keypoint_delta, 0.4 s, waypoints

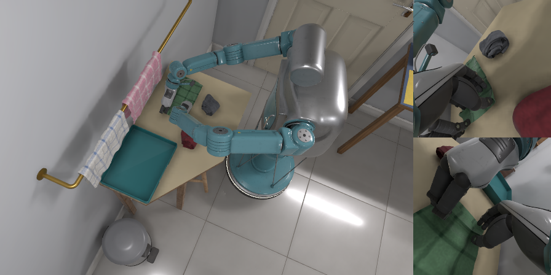R -68 1397 764, -13 99 5, -38 0 -93, 28, tips 16 25 125, 21 68 126, 4 67 126. L 18 1397 729, -14 99 8, -38 2 -93, 25, tips 15 -27 124, 21 -67 125, 4 -67 125. Base. Camera 2213, 9 91 40, 100 -10 0

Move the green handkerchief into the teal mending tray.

R503500506493500485505500516t499508500i500489500m500490500 L502500505504500511495500491t500494500i500506500m500506500
